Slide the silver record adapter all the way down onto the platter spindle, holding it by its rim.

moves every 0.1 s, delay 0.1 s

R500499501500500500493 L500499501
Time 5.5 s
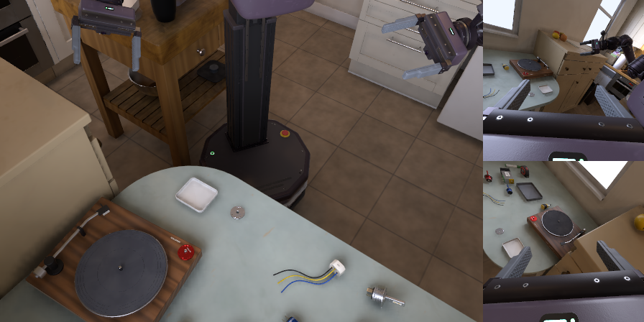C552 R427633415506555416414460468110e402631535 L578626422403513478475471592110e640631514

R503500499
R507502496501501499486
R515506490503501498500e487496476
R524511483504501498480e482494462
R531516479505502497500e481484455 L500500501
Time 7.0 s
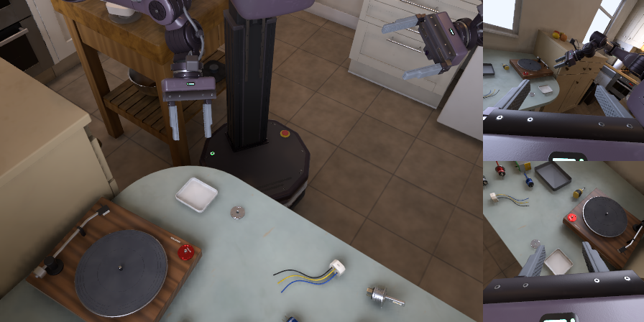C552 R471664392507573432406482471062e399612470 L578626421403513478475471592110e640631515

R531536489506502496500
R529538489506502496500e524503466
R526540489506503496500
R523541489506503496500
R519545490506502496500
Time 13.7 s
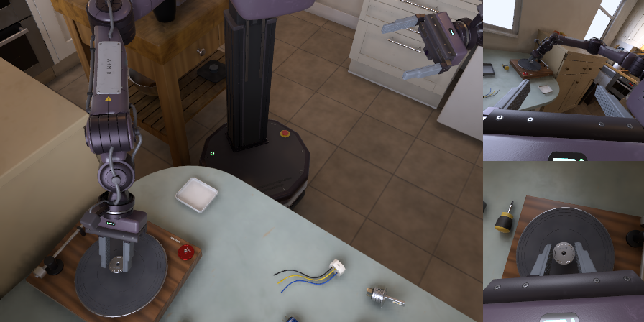C552 R434698330490585448402500519037e427619438 L578626421403513478475471592110e640631515

R501501502
R501503502
R501504502
R500504502
R500503502
R501503502
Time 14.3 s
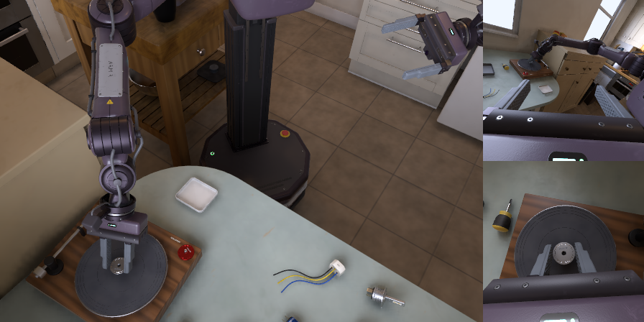C552 R434700330490585448402500519037e428620438 L578626421403513478475471592110e640631515

R501503502
R501504502
R500504503
R501504503
R501503502
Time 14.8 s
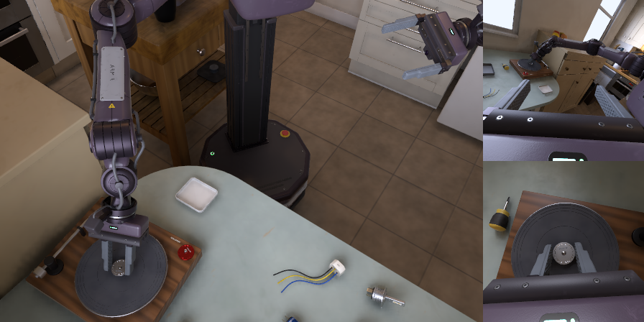C552 R434702330490585448402500519037e428621438 L578626421403513478475471592110e640631515

R501503502
hold
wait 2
R500499502500500500510
R500499502500500500515
hold
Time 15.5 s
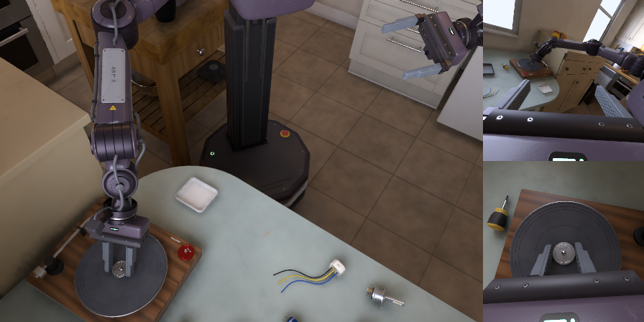C552 R434704330490585448402500519037e429621438 L578626421403513478475471592110e640631515

hold
R503499501
R502498501500500500508
R502494502
R501487503500500500505
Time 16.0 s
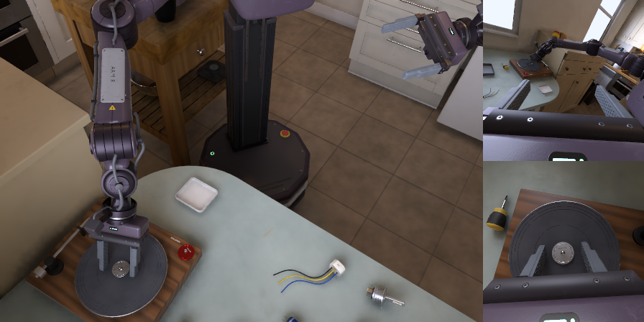C552 R433704331490585448402500519058e429621438 L578626422403513478475471592110e640631515

R501476506
R502468510499500500505
R503461518
R505459524
R505463525e485486514
